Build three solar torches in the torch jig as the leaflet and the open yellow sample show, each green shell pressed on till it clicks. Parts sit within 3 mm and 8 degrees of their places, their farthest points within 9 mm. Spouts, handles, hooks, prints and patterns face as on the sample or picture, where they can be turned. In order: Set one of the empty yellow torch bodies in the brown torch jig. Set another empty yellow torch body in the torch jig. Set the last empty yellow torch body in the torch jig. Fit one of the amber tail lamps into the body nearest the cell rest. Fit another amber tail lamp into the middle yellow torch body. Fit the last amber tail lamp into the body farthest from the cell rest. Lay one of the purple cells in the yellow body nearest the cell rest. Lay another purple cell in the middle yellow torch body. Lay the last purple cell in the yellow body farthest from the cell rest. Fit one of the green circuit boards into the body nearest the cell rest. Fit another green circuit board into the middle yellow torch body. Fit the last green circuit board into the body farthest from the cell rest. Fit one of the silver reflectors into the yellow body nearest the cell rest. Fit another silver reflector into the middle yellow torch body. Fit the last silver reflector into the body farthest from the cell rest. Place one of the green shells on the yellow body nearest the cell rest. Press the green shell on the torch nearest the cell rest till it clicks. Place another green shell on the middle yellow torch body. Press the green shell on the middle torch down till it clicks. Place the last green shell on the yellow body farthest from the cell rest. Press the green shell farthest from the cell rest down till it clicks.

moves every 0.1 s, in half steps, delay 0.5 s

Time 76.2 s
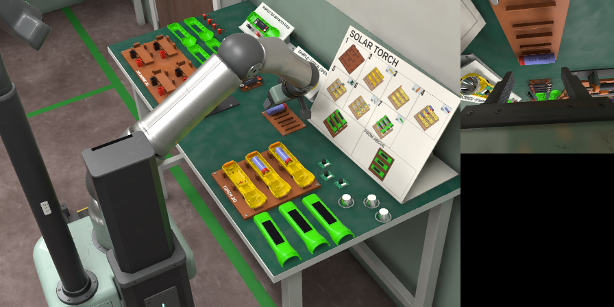C542 R513790632471577557411500454076e492689539

R500532500
R500532500
R500526500
R500518500
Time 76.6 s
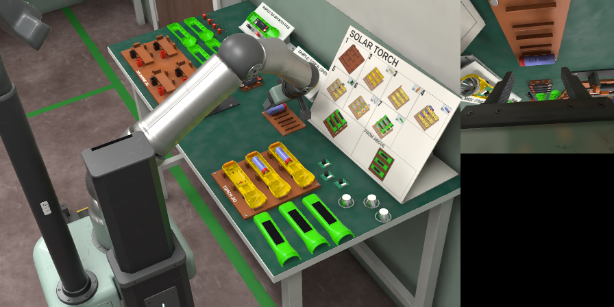C542 R513791632471577557411500454076e492689539

R500510500
hold
R500502500
R500502500500502500480
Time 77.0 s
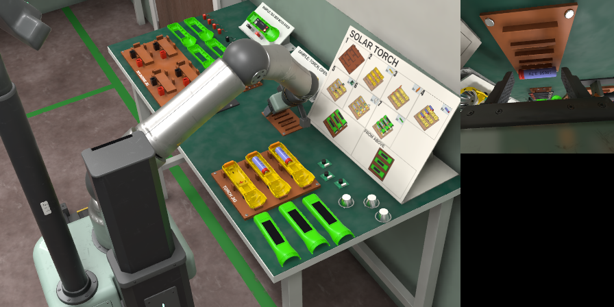C542 R513798632471577557411500455076e494693539

hold
R500502500500500500500
hold
hold
